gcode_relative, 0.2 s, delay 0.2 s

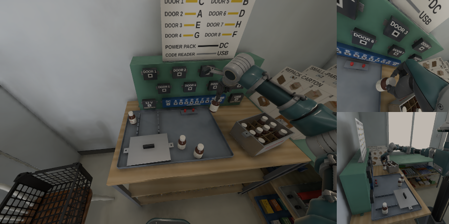R 631 -240 228, -1 0 -100, 95 -31 -1, 11, tips 15 28 124, 16 64 125, 6 45 63, -10 43 56, -22 42 51. Base. Camera 137 -1 580, 72 3 -69, 4 -100 0

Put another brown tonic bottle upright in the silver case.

G91 G1 X-13.5 Y-44.7 Z-0.3 A0.2 B0.5 C-6.2 S0.0
